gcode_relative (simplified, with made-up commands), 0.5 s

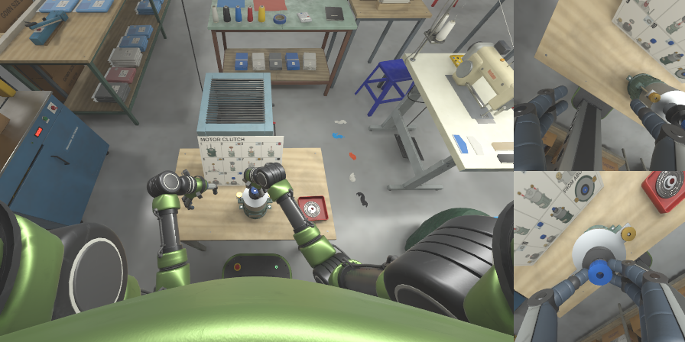R 429 9 990, -1 -1 -100, -61 -79 1, 23, tips 0 -21 144, 12 20 146, -12 19 146. L 378 219 1025, 0 0 -100, 51 -86 0, 89, tips 0 54 145, 12 -53 146, -12 -53 146. Base. Head 0 63. Camera 96 1 1824, 45 0 -89, 0 -100 0

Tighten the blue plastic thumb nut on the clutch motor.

T1 G91 G1 X-0.1 Y0.2 Z1.3 A0.1 B0.2 C34.0 S33.5
T1 M100 (thumb) 0.0 -17.8 5.4
T1 M100 (index) 0.0 15.8 3.8
T1 M100 (middle) 0.0 16.6 3.8
T2 G91 G1 X-0.3 Y-0.4 Z0.2 A0.0 B0.0 C0.0 S89.4
